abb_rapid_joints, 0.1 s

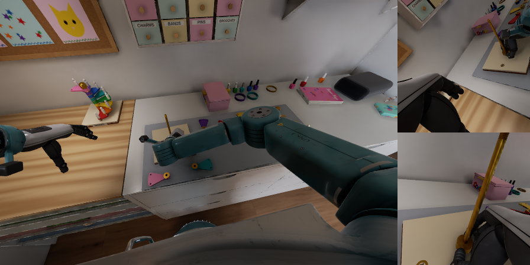R joints 71 4 -102 89 21 -92 149, 503 33 21, 35 30 -89, 71 -70 4, 11, tips 18 29 106, 17 66 108, 6 44 63. L joints 66 84 -64 130 71 -55 25, 416 304 171, 0 0 -100, -91 42 0, 96, tips 15 12 123, 21 -106 124, 4 -106 125. Torso joints 339. Base. Head -12 52. Camera 131 -16 537, 60 -13 -79, -21 -98 0
T_ROB_R: MoveAbsJ [71.5,3.5,-102.3,88.9,20.5,-91.9,149.3], vmax, fine, tool0;
T_ROB_R: g_MoveTo 11.1;
T_ROB_R: Set_thumb [18.0,28.9,105.6];
T_ROB_R: Set_index [17.3,66.4,107.9];
T_ROB_R: Set_middle [6.4,43.5,63.4];
T_ROB_L: MoveAbsJ [66.4,84.3,-63.7,130.2,70.9,-55.4,25.2], vmax, fine, tool0;
T_ROB_L: g_MoveTo 96.0;
T_ROB_L: Set_thumb [15.2,12.0,123.1];
T_ROB_L: Set_index [21.2,-105.7,124.2];
T_ROB_L: Set_middle [4.1,-106.2,125.3];
Set_torso [338.5];
Set_base [0.0,0.0,0.0];
Set_head [-12.0,51.9];

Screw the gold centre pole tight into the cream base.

T_ROB_R: MoveAbsJ [63.8,-6.3,-92.5,74.4,17.2,-105.8,154.4], vmax, fine, tool0;
T_ROB_R: g_MoveTo 0.0;
T_ROB_R: Set_thumb [17.9,33.7,104.6];
T_ROB_R: Set_index [18.5,59.0,104.9];
T_ROB_R: Set_middle [6.4,44.6,62.7];
T_ROB_L: MoveAbsJ [66.4,84.3,-63.7,130.2,71.0,-55.3,25.1], vmax, fine, tool0;
Set_base [0.1,0.1,0.0];
Set_head [-11.9,51.9];
